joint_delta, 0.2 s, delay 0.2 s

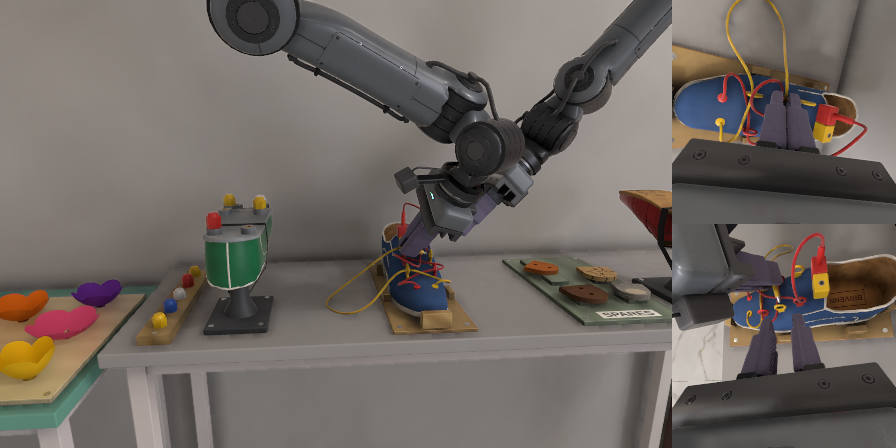R joints 64 32 -126 81 -7 17 -134, 394 -67 130, -6 70 -72, 100 9 0, 21. L joints 35 2 -91 68 -54 -87 54, 372 18 102, 50 38 -78, 84 0 54, 6. Torso joints 653. Base. Camera -310 172 311, 97 -5 -24, -6 -100 -2

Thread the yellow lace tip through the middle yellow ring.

R502499499500498499500500 L519500467502539550517494 B500500500
